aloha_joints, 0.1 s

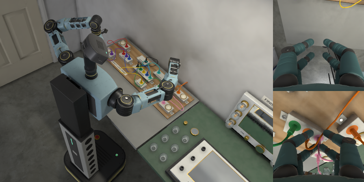R joints 84 24 -97 55 91 -91 93, 559 -215 69, -19 -9 -98, 46 -89 0, 20, tips 19 -18 131, 19 18 131, -19 8 128, -19 -8 128. L joints 107 74 -76 132 115 -108 150, 319 250 297, 0 0 -100, -6 -100 0, 20, tips 19 18 131, 19 -18 131, -19 -17 131, -19 18 131. Torso joints 687. Base. Camera -527 -733 1500, 50 36 -79, 66 -75 7
[1.864, 1.286, -1.330, 2.310, 2.000, -1.888, 2.613, 0.18, 0.019, 0.018, 0.131, 0.019, -0.018, 0.131, -0.019, -0.017, 0.131, -0.019, 0.018, 0.131, 1.458, 0.423, -1.687, 0.953, 1.597, -1.589, 1.629, 0.18, 0.019, -0.018, 0.131, 0.019, 0.018, 0.131, -0.019, 0.008, 0.128, -0.019, -0.008, 0.128, 0.687, 0.000, 0.000, 0.000]

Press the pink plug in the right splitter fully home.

[1.863, 1.277, -1.332, 2.298, 1.996, -1.889, 2.611, 0.18, 0.019, 0.019, 0.131, 0.019, -0.017, 0.131, -0.019, -0.018, 0.131, -0.019, 0.018, 0.131, 1.434, 0.412, -1.691, 0.927, 1.590, -1.564, 1.617, 0.18, 0.019, -0.018, 0.131, 0.019, 0.018, 0.131, -0.019, -0.008, 0.120, -0.019, 0.008, 0.120, 0.686, 0.000, 0.000, 0.000]
